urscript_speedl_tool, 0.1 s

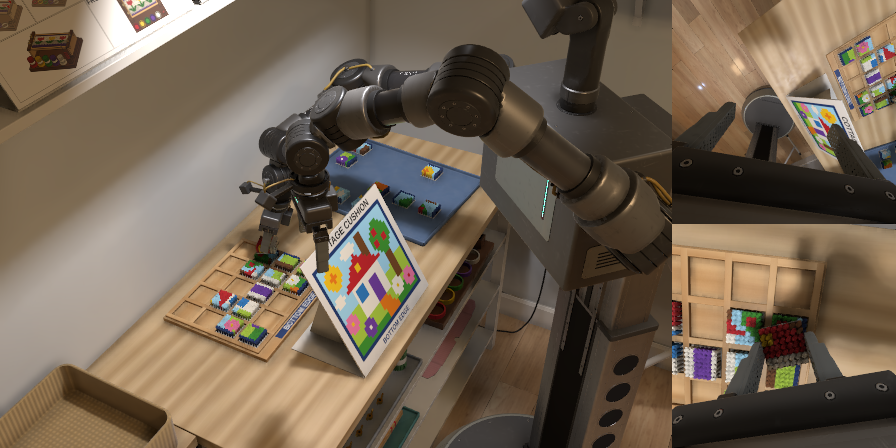R -213 1251 1546, -25 97 5, 16 -1 99, 49. L -69 895 1090, 0 100 0, -29 0 96, 110. Base. Camera 1330, -2 61 79, 100 3 0

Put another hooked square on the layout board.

speedl(in_tool([0.063, -0.228, 0.033, -0.17, 0.08, 0.63]), a=5) # right
rq_move(165) # right
speedl(in_tool([0.000, 0.000, 0.000, 0.00, 0.00, 0.00]), a=5) # left
rq_move(0) # left
set_base([0.000, 0.000, 0.00])
